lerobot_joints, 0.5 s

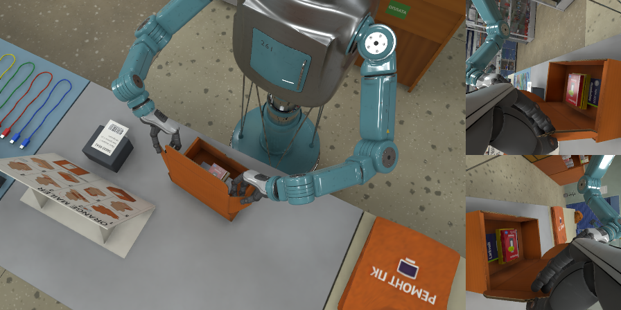R joints 50 32 -32 92 82 -77 -89, 543 -140 1038, 53 20 -82, -36 93 -1, 12, tips 14 28 124, 21 50 124, 4 60 124. L joints 52 33 -36 91 83 -75 -89, 544 131 1036, 54 -21 -82, 37 93 1, 2, tips 16 -37 123, 21 -49 123, 4 -59 125. Torso joints 372. Base. Camera 835 305 2170, -32 -22 -92, -54 84 -1
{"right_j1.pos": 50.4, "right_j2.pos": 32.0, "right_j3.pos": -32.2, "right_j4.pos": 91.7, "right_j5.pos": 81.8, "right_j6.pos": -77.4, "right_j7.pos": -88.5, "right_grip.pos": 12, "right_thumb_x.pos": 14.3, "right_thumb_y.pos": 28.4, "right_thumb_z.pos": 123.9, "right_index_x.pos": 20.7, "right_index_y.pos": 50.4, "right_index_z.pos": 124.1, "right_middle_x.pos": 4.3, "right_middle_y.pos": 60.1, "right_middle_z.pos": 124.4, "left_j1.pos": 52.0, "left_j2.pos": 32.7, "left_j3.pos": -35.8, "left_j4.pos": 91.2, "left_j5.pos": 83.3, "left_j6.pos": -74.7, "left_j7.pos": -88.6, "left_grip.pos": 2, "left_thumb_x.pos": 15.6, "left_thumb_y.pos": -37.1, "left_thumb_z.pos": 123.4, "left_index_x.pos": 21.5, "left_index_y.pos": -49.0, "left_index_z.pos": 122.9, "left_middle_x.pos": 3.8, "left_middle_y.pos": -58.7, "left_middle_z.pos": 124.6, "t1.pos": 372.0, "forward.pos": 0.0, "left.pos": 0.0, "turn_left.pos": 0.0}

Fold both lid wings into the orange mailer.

{"right_j1.pos": 45.5, "right_j2.pos": 31.2, "right_j3.pos": -34.8, "right_j4.pos": 106.7, "right_j5.pos": 58.7, "right_j6.pos": -70.5, "right_j7.pos": -56.6, "right_grip.pos": 0, "right_thumb_x.pos": 17.8, "right_thumb_y.pos": 54.1, "right_thumb_z.pos": 115.8, "right_index_x.pos": 20.0, "right_index_y.pos": 36.6, "right_index_z.pos": 117.3, "right_middle_x.pos": 4.3, "right_middle_y.pos": 49.1, "right_middle_z.pos": 120.8, "left_j1.pos": 48.0, "left_j2.pos": 32.1, "left_j3.pos": -38.6, "left_j4.pos": 105.6, "left_j5.pos": 60.1, "left_j6.pos": -68.0, "left_j7.pos": -55.5, "left_grip.pos": 0, "left_thumb_x.pos": 17.4, "left_thumb_y.pos": -59.0, "left_thumb_z.pos": 114.5, "left_index_x.pos": 19.4, "left_index_y.pos": -37.2, "left_index_z.pos": 118.0, "left_middle_x.pos": 4.7, "left_middle_y.pos": -50.6, "left_middle_z.pos": 121.8, "t1.pos": 372.0, "forward.pos": 0.0, "left.pos": 0.2, "turn_left.pos": 0.0}
